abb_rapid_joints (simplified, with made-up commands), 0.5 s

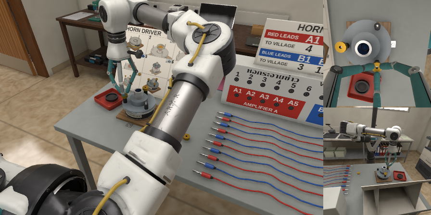R joints 135 18 -104 79 -63 91 94, 601 25 934, 0 0 -100, -81 59 0, 13, tips 0 -13 199, 11 6 200, -11 6 200. Torso joints 152. Base. Camera 0 -333 1385, 75 25 -61, 32 -95 0
MoveAbsJ [134.5,18.2,-104.3,78.9,-63.0,90.8,93.6], v10, fine, tool0;
g_MoveTo 12.8;
Set_thumb [0.0,-12.9,199.3];
Set_index [11.1,6.4,199.7];
Set_middle [-11.3,6.0,199.5];
Set_torso [152.0];
Set_base [0.0,0.0,0.0];

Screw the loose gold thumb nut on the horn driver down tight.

MoveAbsJ [129.7,18.7,-96.9,78.7,-68.8,95.2,24.8], v60, fine, tool0;
g_MoveTo 13.2;
Set_thumb [0.0,-13.1,199.4];
Set_index [11.4,6.9,199.7];
Set_middle [-10.9,5.3,199.0];
Set_base [-0.1,-0.1,0.0];
